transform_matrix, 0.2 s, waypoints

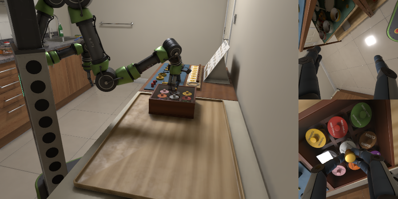R 498 -368 107, -7 -2 -100, -92 -39 7, 8, tips 0 -13 142, 12 15 146, -12 9 145. L 308 218 56, 57 0 -82, -82 0 -57, 126, tips 0 75 145, 12 -74 147, -12 -74 147. Base. Camera -215 -1165 510, 52 76 -40, 82 -57 1
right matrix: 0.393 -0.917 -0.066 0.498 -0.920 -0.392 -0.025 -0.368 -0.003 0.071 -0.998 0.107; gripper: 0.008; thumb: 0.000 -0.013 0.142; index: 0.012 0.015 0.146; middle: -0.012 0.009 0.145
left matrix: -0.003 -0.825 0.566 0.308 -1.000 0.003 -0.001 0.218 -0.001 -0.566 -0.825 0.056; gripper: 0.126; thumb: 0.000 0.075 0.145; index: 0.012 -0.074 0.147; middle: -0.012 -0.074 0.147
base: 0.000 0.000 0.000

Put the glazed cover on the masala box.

right matrix: 0.392 -0.918 -0.065 0.499 -0.920 -0.391 -0.026 -0.368 -0.001 0.070 -0.998 0.104; gripper: 0.000; thumb: 0.000 0.015 0.125; index: 0.012 -0.014 0.132; middle: -0.012 -0.014 0.132
left matrix: -0.003 -0.824 0.566 0.308 -1.000 0.003 -0.001 0.218 -0.001 -0.566 -0.824 0.056
